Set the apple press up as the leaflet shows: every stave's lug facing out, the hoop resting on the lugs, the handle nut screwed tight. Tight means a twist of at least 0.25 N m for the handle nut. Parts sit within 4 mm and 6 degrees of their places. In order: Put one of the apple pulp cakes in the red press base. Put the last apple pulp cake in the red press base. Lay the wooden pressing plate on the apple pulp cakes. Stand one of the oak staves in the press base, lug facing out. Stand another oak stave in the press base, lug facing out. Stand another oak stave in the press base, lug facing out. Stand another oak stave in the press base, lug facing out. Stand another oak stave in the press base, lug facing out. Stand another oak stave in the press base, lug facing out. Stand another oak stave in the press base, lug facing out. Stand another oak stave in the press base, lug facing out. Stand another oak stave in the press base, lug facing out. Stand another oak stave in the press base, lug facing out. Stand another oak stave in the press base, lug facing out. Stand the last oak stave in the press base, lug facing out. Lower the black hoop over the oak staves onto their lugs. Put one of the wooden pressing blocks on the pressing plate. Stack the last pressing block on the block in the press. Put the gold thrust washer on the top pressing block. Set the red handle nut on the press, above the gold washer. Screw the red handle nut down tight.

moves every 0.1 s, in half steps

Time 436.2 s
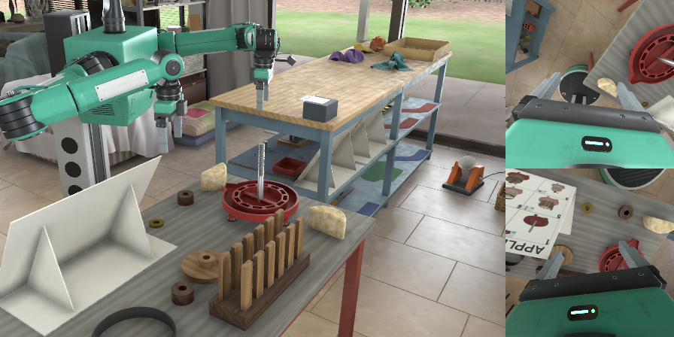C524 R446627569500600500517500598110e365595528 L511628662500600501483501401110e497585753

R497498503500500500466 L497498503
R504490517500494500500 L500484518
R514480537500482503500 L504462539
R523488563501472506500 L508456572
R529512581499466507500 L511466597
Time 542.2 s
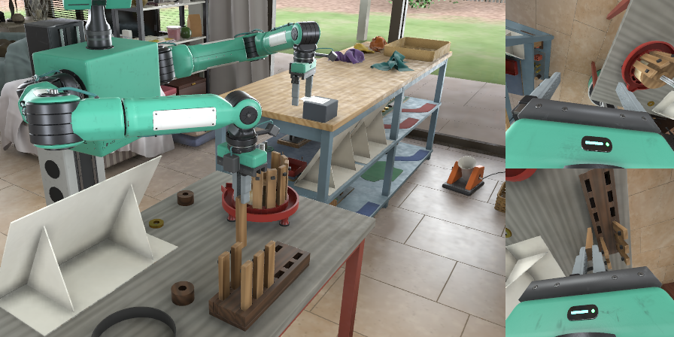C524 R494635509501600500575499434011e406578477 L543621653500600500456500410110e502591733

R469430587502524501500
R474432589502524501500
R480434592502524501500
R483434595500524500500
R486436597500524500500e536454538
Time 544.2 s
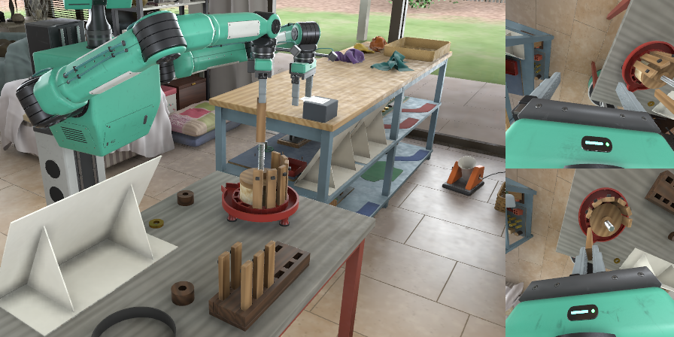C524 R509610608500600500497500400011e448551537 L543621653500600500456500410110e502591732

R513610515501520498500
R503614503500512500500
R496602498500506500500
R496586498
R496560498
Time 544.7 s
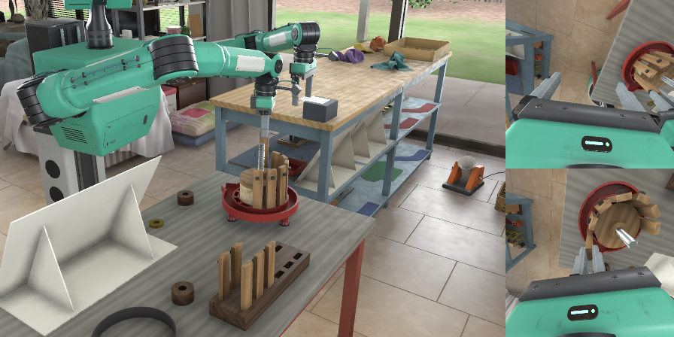C524 R511635610500600500486500401011e454563538 L543621653500600500456500410110e502591732

R496534498
R496512498
R496504498
hold
hold
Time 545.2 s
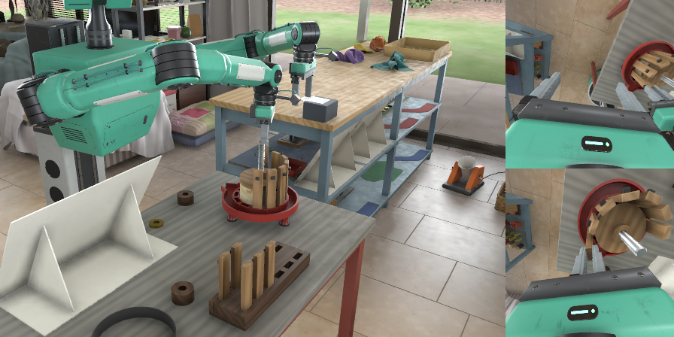C524 R511642610500600500486500401011e455566538 L543621653500600500456500410110e502591733

hold
hold
hold
R497498497
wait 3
R498504495
R498512490503498499500
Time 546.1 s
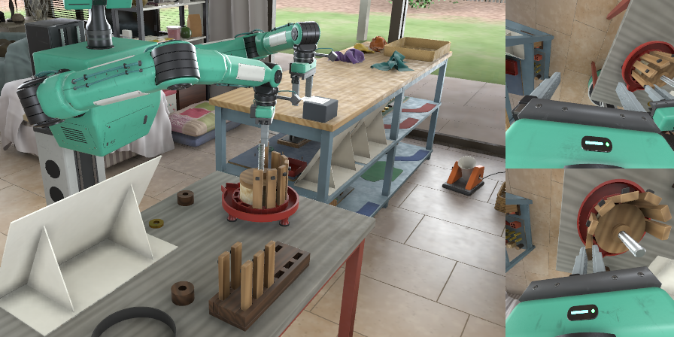C524 R511643609500600500486500401011e455566537 L543621653500600500456500410110e502591733

R497514492
R497512497
R498514499e504506506
R498518499
R496520498
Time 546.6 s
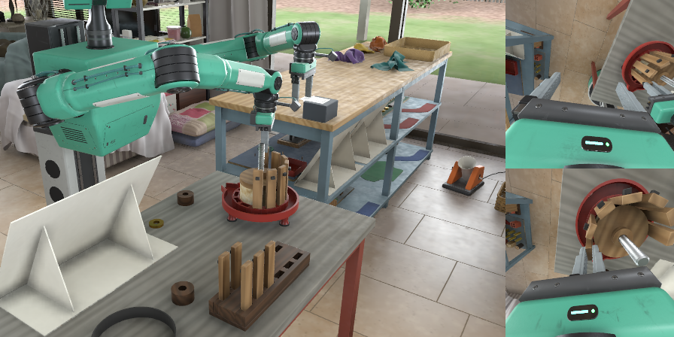C524 R511647608500600501487501401011e455568536 L543621653500600500456500410110e502591733

R496520498
R496512498
hold
hold
R498502499500500500521
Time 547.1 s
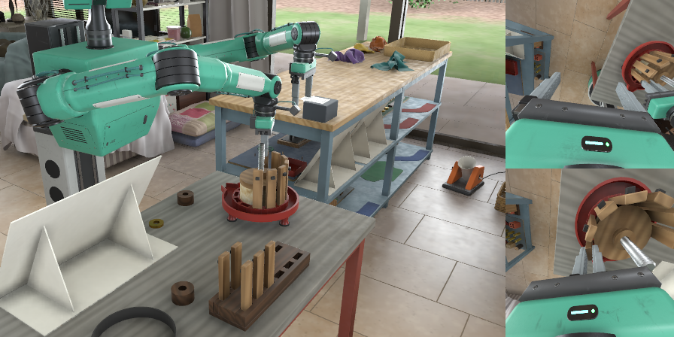C524 R511650608501600501487501401011e455569536 L543621653500600500456500410110e502591733

hold
hold
hold
R496482500
R496460500
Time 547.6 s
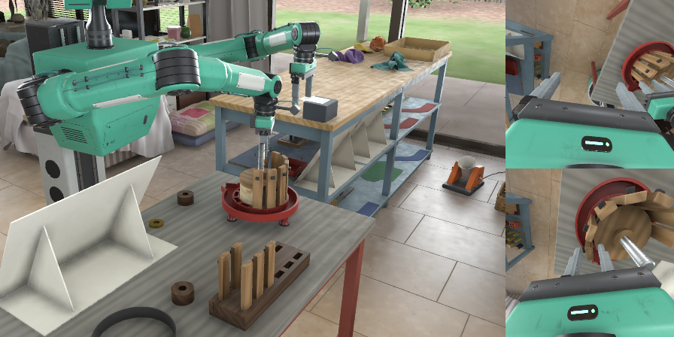C524 R511648608501600501487501401032e455569536 L543621653500600500456500410110e502591733

R498432495500496500500
R498412488500486500500
R498406469500478500500
R496416444500476500500
R498436420500474500500
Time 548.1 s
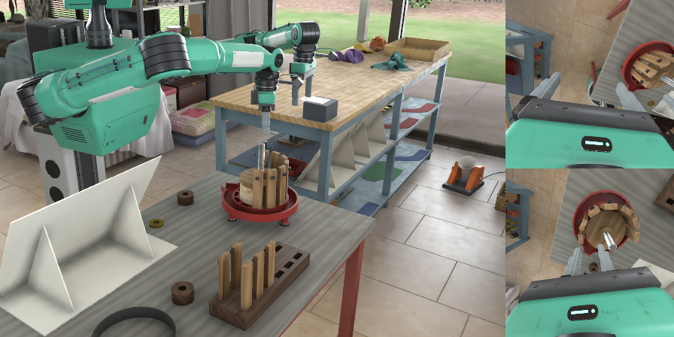C524 R511627600501600501502501400032e450560531 L543621653500600500456500410110e502591733

R498460405500474500500
R498480394499474502500
R497496392499474502500
R497506392498474499500
R496514394500474500500e467518440
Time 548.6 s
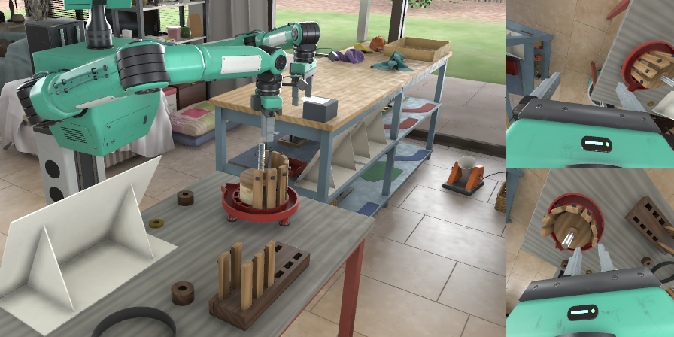C524 R511625572500600501527501404032e441562513 L543621653500600500457500410110e502591733

R498520394500474500500
R497524396500474500500
R497526396498474499500
R497526396498476499500
R497528396500476500500
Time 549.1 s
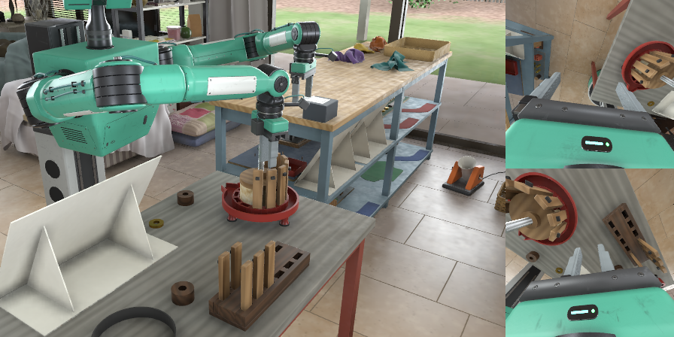C524 R512632545500600501548501412032e432568498 L543621653500600500456500410110e502591733

R497530396500474500500
R497532396500474500500
R498530399498474499500
R496530398498474499500e476522474
R496530398500474500500
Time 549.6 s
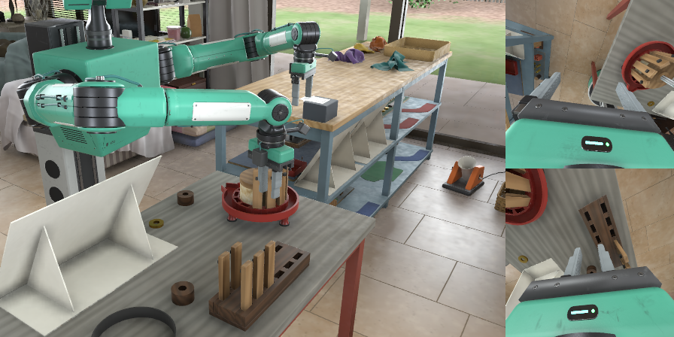C524 R512640518500600501568501426032e424576488 L543621653500600500456500410110e502591733

R497528396500474500500
R498528394500474500500
R499520402499476497500
R498516414499478497500
R497508437498482499500
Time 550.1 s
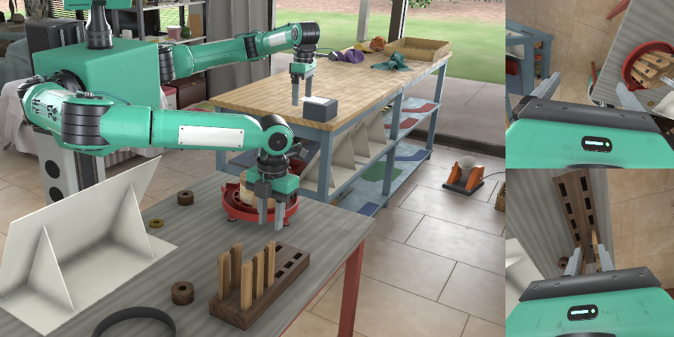C524 R512646493500600501582500443032e419582483 L543621653500600500456500410110e502591733

R496502463
R498500484
hold
R499498497
hold
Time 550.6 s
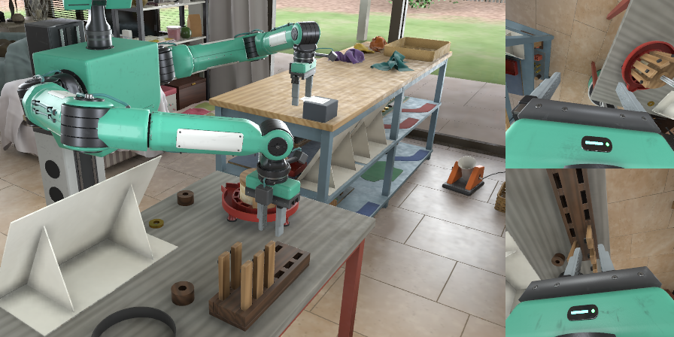C524 R512647489500600500583500445032e419583483 L543621653500600500456500410110e502591733

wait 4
R497500503
hold
hold
hold
R497522501
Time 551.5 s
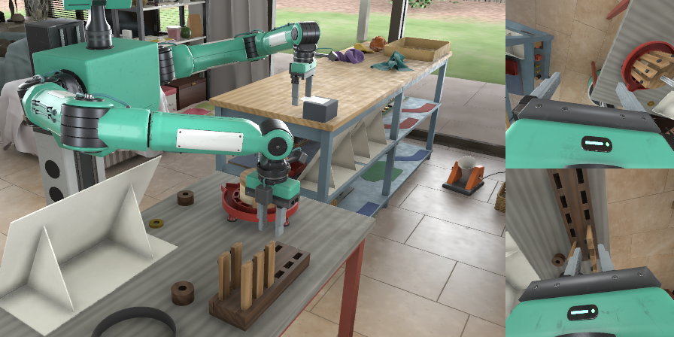C524 R512647490500600500583500445032e419583483 L543621653500600500456500410110e502591733

R497546501
R496554500
R496542500
R497524501503500499500
R497510501
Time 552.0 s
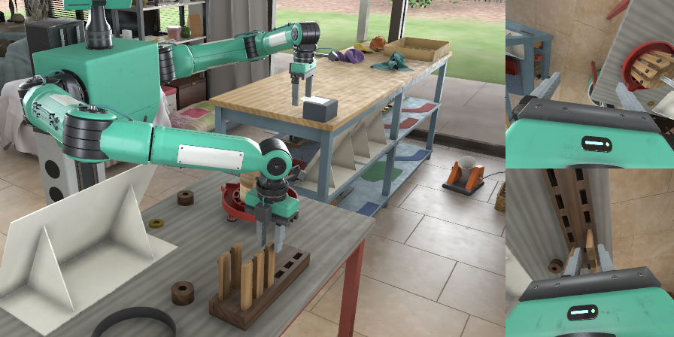C524 R512658490500600501583501445032e419589482 L543621653500600500456500410110e502591733

R497502501500500500500
hold
R498498499
hold
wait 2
R497498501500500500468
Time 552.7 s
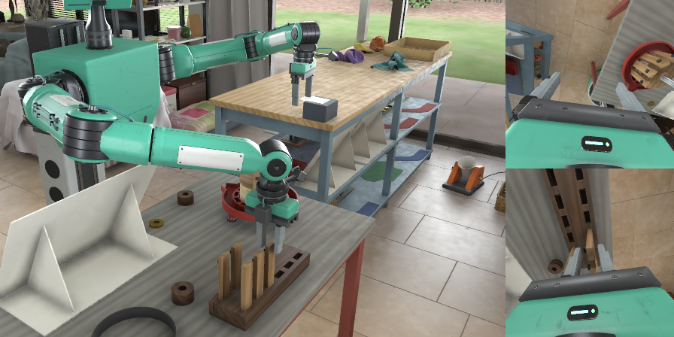C524 R512658490500600501583501445032e419589483 L543621653500600500457500410110e502591733

hold
hold
hold
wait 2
R498486499
R498466499
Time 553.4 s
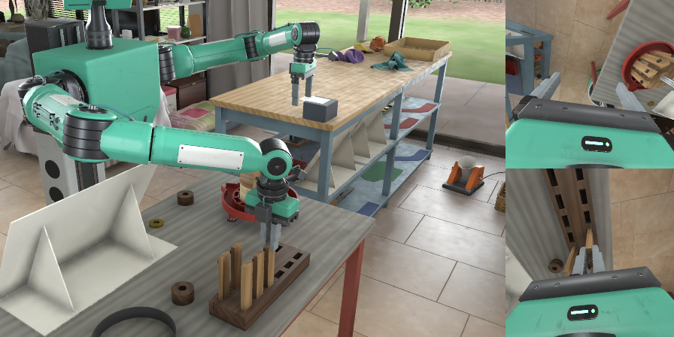C524 R512657490500600501583501445011e419589483 L543621653500600500456500410110e502591733

R494444504501502498500e499472502
R488432512500504500500
R474430530500508500500
R458440556500510500500
R448448575500512500500
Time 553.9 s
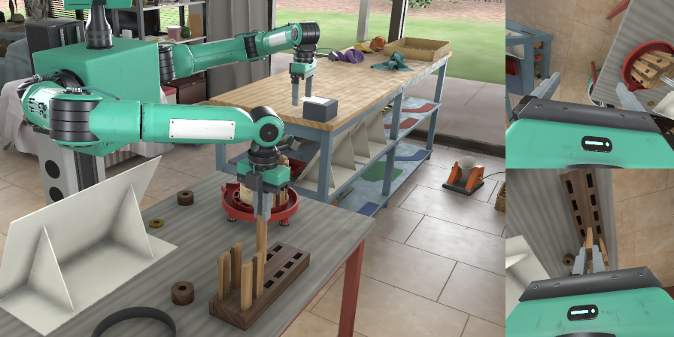C524 R506641498501600501580500440011e414580481 L543621653500600500457500410110e502591733

R447454586502514501500
R451458592502516501500e485468500
R456464596502514501500
R459466600502514501500
R463468600502514501500
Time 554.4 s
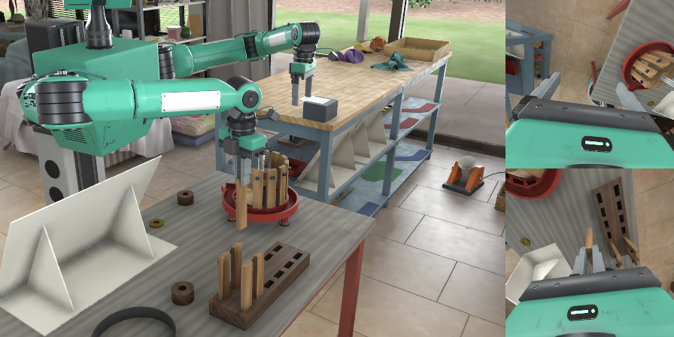C524 R494631523501600501571500430011e410572480 L543621653500600500457500410110e502591733

R469468602500514500500
R474472604500514500500
R480474607502514501500e537468536
R486474607502514501500
R490476607500514500500
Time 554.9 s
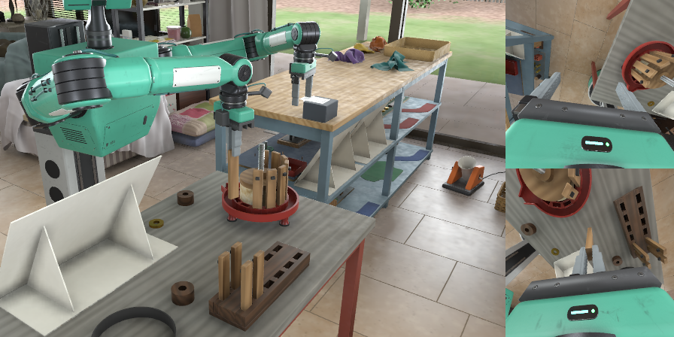C524 R489624550501600501562500421011e417563488 L543621653500600500456500410110e502591733

R495478607500514500500
R499480607500514500500
R506480607502514501500
R510484607502514501500e557476570
R515488605500514500500
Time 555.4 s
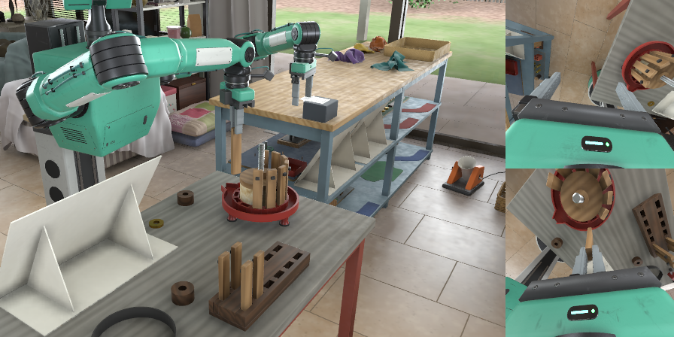C524 R491620579500600501551501414011e431557504 L543621653500600500456500410110e502591733

R522490604501514498500
R527494603501514498500
R533502599501514498500
R537516595501514498500
R532542573501512498500
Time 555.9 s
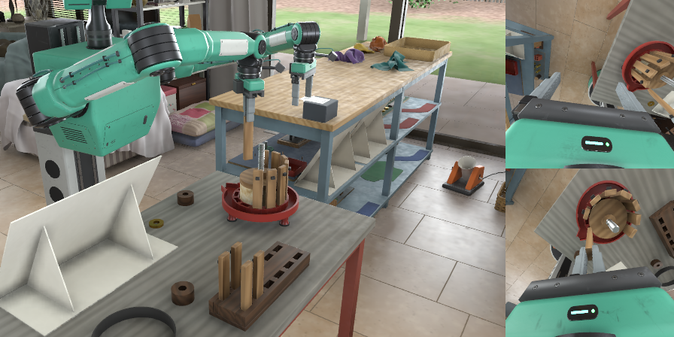C524 R499622605500600501539501408011e445555526 L543621653500600500456500410110e502591733

R516576538e534534541
R503590508
R497580497
R495556496500502500500
R496532500
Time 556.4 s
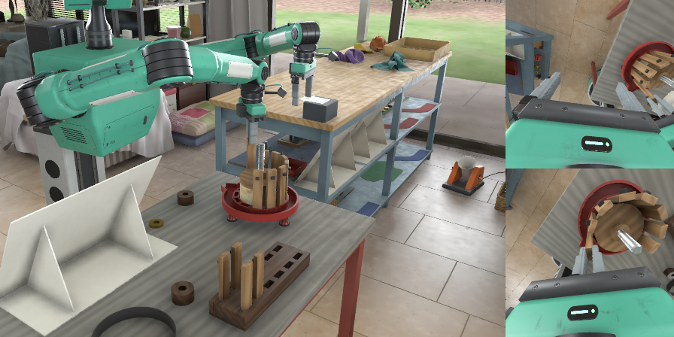C524 R501641608500600501537501407011e451563531 L543621653500600500456500410110e503591732

R497514501500500500500
R498504499
hold
hold
hold
hold
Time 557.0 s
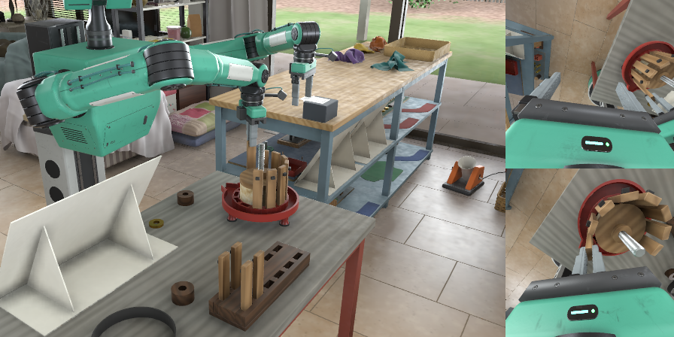C524 R501642608500600501537501407011e452565531 L543621653500600500456500410110e502591733

R498506495
R500514491501500498500
R499516493
R499512497
R498514499
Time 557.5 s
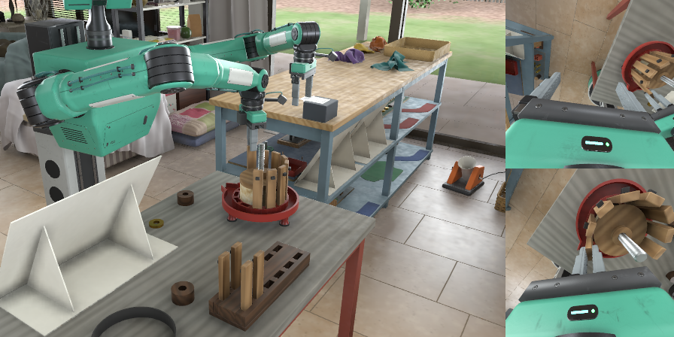C524 R501646607501600501537501407011e452566530 L543621653500600500456500410110e502591732

R497518501
R496522498
R496520498
hold
R498502499
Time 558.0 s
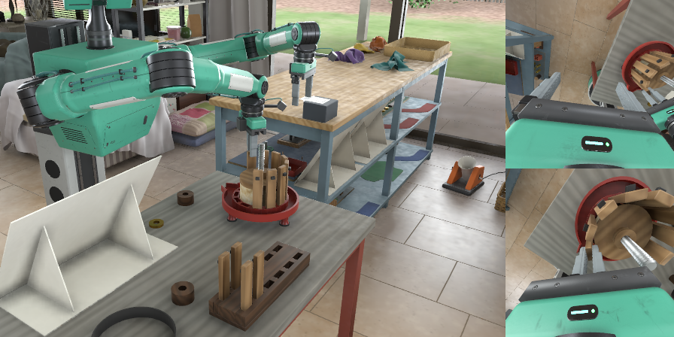C524 R501650607501600501537501407011e453569531 L543621653500600500456500410110e502591733

hold
hold
R496500498500500500521
hold
hold
hold
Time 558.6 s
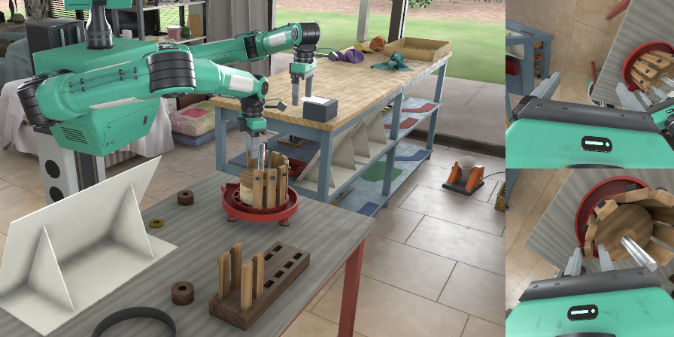C524 R501650607500600501537501407032e453569531 L543621653500600500456500410110e502591732

R498482499
R498458499
R486440487501496498500
R462440462501490498500
R444452434500486500500
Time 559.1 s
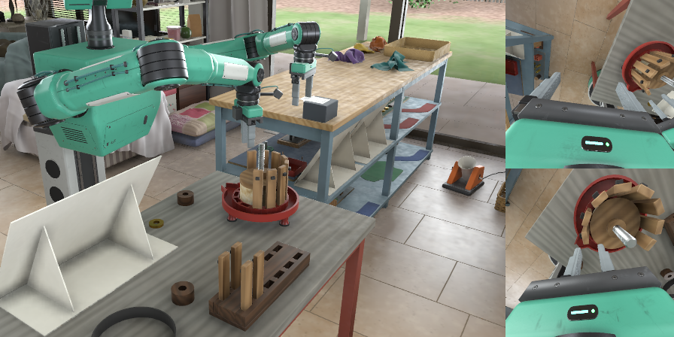C524 R497639602501600501541501409032e449563526 L543621653500600500456499410110e502591732

R437472414499486502500e446480418
R439488404499486502500e442490413
R446498398500484500500e438500412
R454504395500484500500e435510413
R462506392499486502500e433516418
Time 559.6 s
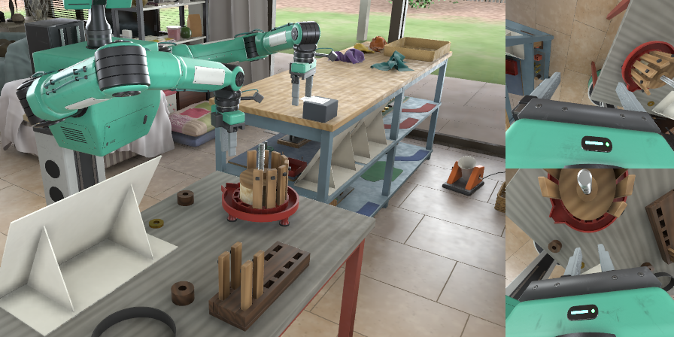C524 R483637576501600501554500416032e433561503 L543621653500600500457500410110e502591733

R471508391499486502500e434522426
R480510386499484502500e434524432
R488512388500484500500e435526439
R495512387500486500500e438528447
R503512388500486500500e444528454
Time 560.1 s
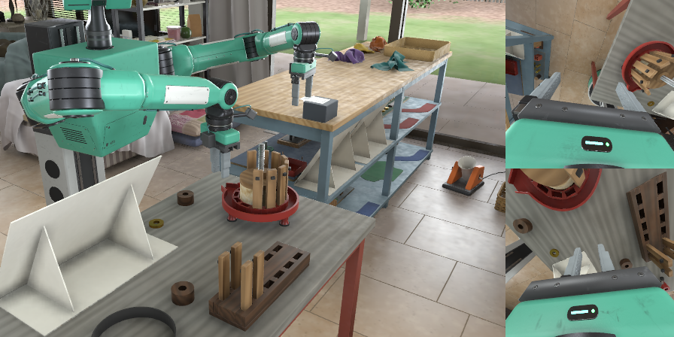C524 R481640547501600502565501424032e414567485 L543621653500600500457500410110e502591733

R509512388498484499500e452524464
R514512388498484499500
R518514390497486501500
R523512392500486500500
R527512394500484500500
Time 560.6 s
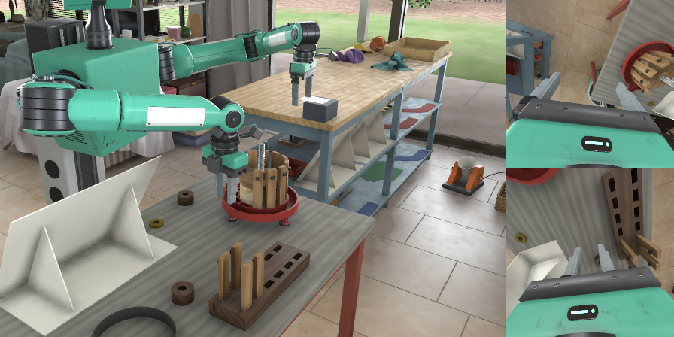C524 R486644518500600502575501433032e403573477 L543621653500600500456500410110e502591733

R527512392498484499500
R528512390498486499500
R523508397498486499500e502516496
R516506409498486499500e501510498
R509504434498490499500
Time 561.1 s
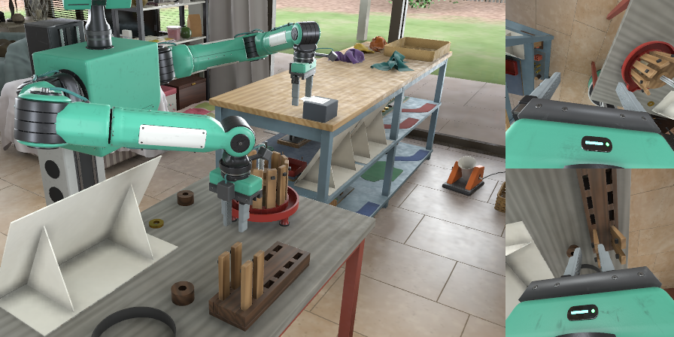C524 R492647491500600501583501444032e401578475 L543621653500600500456500410110e502591733

R503500462
R501498483
hold
hold
hold
R499522497
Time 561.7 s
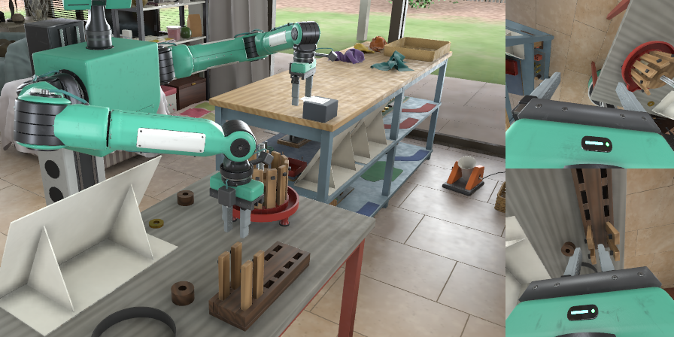C524 R493647488500600501583500444032e401579474 L543621653500600500456500410110e502591733

R501544494498498499500
R500550496
R500538500
R497522501
R497510501
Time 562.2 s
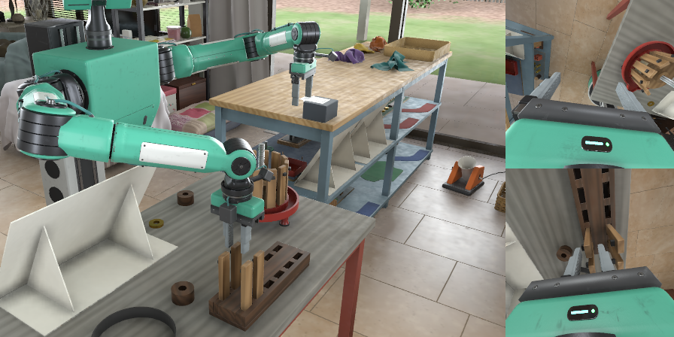C524 R493657487500600500584500445032e402584474 L543621653500600500456500410110e502591733

hold
R497500501
hold
hold
R498498499500500500468
hold
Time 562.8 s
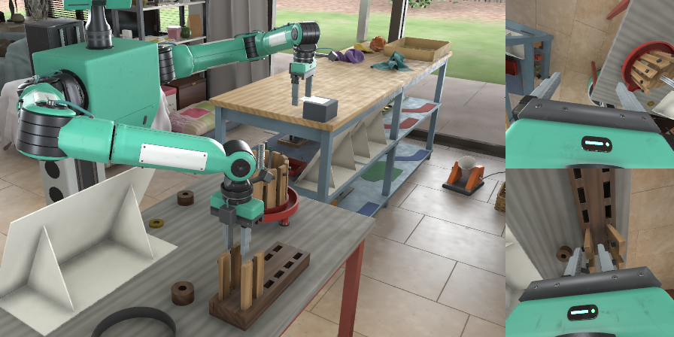C524 R493658487500600500584500445022e402584474 L543621653500600500457500410110e502591733

hold
hold
R497494501
R497476501
R499454502
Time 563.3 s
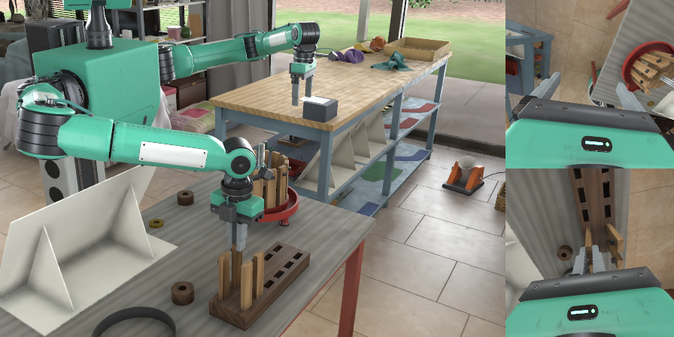C524 R493655487500600500584500445011e402583474 L543621653500600500456500410110e502591733

R498436510e502472505
R499428523500502500500e503466508
R499430552e510468511
R499438582500502500500e515466515
R499448598500502500500
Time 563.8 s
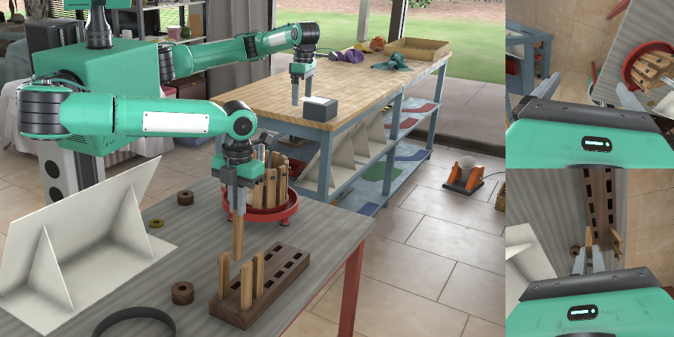C524 R493640498501600500583499444011e402575476 L543621653500600500457500410110e502591733

R497456601
R498460604502502501500
R497464606
R499466607500502500500e539472530
R499468607500502500500e541468535
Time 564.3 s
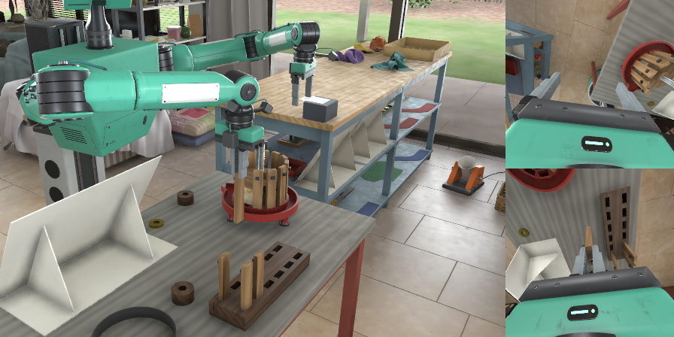C524 R493629528500600500582499443011e410567482 L543621653500600500456500410110e502591733

R499470608503502499500
R497472608503502499500
R497476606500502500500
R497476606500502500500
R498478610e550474555
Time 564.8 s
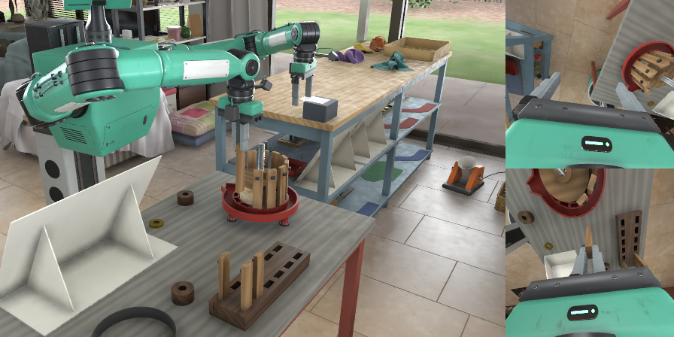C524 R493622556500600500581500441011e422560493 L543621653500600500456500410110e502591733

R498480610502502501500e551474559
R499482608e551478564
R497484608501502498500
R497488608501502498500
R497494608
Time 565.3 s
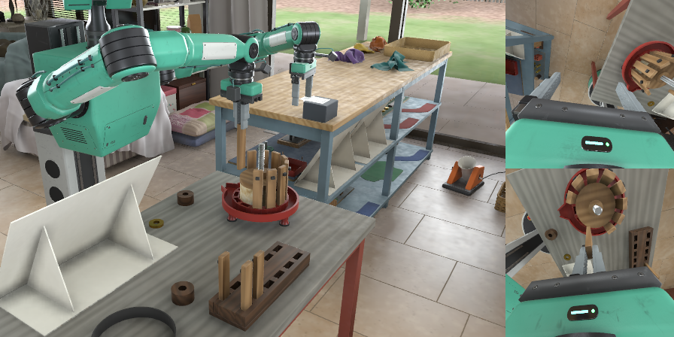C524 R493619585500600500580500440011e435554510 L543621653500600500457500410110e502591733

R497508606500502500500
R498526600500502500500
R498558565e538520547
R496586524
R496588500
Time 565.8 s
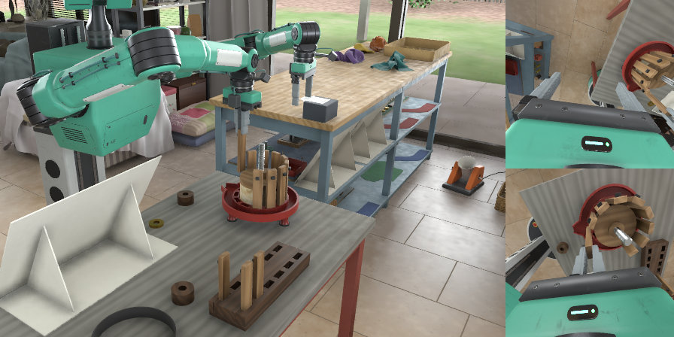C524 R493633603500600500579500439011e445557524 L543621653500600500457500410110e502591732

R497572497
R496544498
R496522500
hold
R498502499
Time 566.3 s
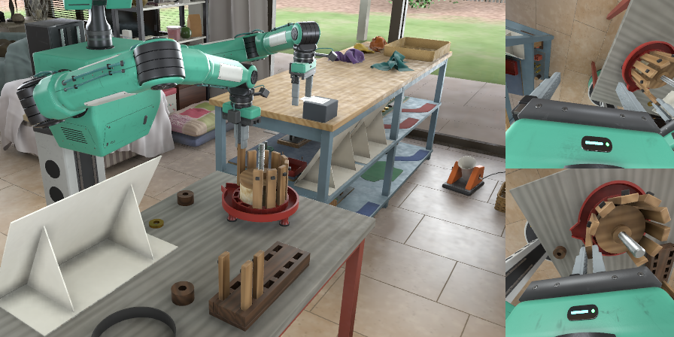C524 R493642603500600500579500439011e448562524 L543621653500600500456500410110e502591733

hold
hold
hold
hold
R499506493501502498500
R499514488499504497500
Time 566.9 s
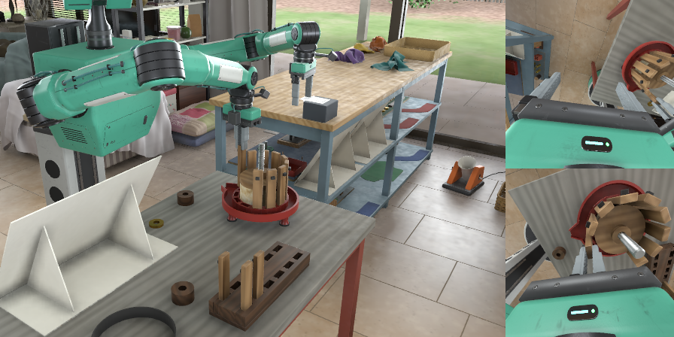C524 R493643602501600500579500438011e448563524 L543621653500600500456500410110e502591733

R498516490
R497512497
R498514499
R498518499
R498522499
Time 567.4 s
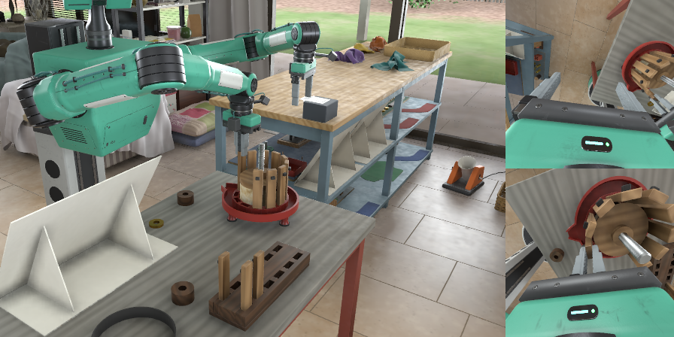C524 R493648601501600500578499438011e449565524 L543621653500600500456500410110e502591733

R498520499
R498512499
hold
hold
R498502499501500498521
hold
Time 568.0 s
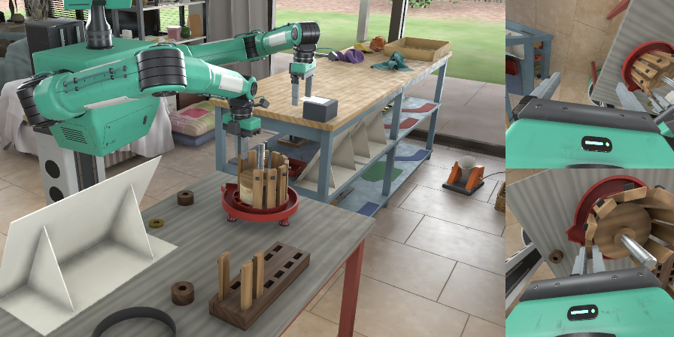C524 R493650601501600500578499438021e449566524 L543621653500600500456500410110e502591733

hold
hold
R496482500
R496458498
R499440482
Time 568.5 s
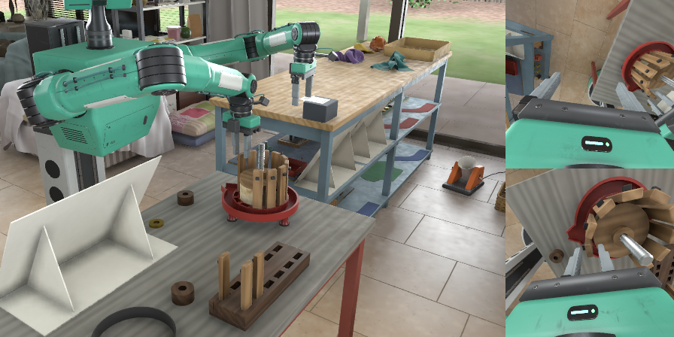C524 R493647601502600500578499437032e448565523 L543621653500600500456500410110e502591733

R502436451e471470468
R505446419
R507462398500498500500
R508476392
R508484388499498502500
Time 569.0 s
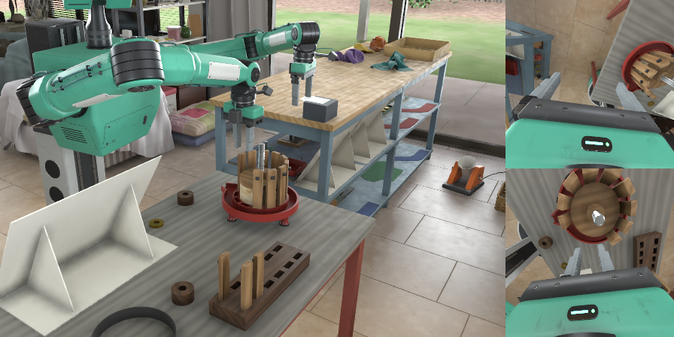C524 R495635583502600500579499438032e437560509 L543621653500600500456500410110e502591733

R507490389499496502500
R508494388
R508496386500498500500e456512450
R508498388
R508498388500498500500
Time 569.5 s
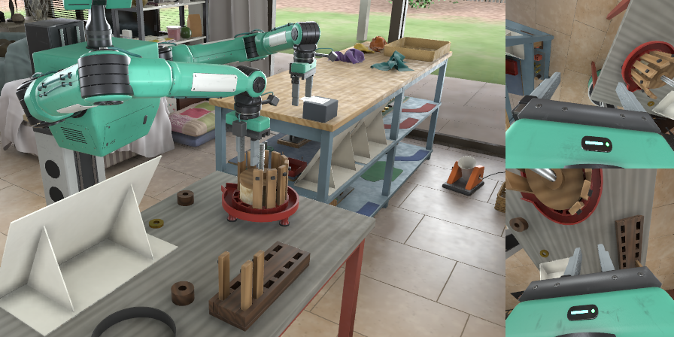C524 R498633551501600501580500440032e425564494 L543621653500600500456500410110e502591733

R507500389
R509502388498498499500
R508506388498498499500
R508508388500498500500e474518475
R508508388500498500500
